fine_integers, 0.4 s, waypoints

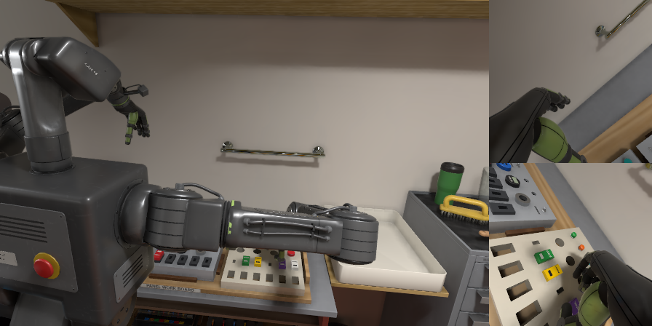R 455 -352 89, 0 0 -100, 78 63 0, 27, tips 16 18 107, 16 75 108, 6 43 74, -10 40 66, -21 39 60. L 528 147 427, 0 0 -100, -100 0 0, 96, tips 15 12 123, 21 -106 124, 4 -106 125, -13 -107 122, -28 -104 102. Base. Camera -393 -434 681, 93 20 -31, 22 -98 3
45510,-35246,8898,-13541,-28297,-39,2665,1571,1778,10681,1627,7543,10774,640,4343,7440,-962,4039,6576,-2132,3932,5972,52817,14726,42735,22207,-22193,-28,9600,1506,1198,12309,2109,-10564,12424,400,-10618,12530,-1253,-10690,12154,-2813,-10437,10222,0,0,0

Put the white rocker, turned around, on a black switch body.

47335,-42420,7498,-20415,-23877,-44,2675,1568,1791,10723,1602,7454,10766,642,4349,7380,-965,4044,6562,-2090,3921,5887,52824,14820,42795,22209,-22193,-11,9600,1506,1198,12309,2109,-10564,12424,400,-10618,12530,-1253,-10690,12154,-2813,-10437,10222,34,6,2
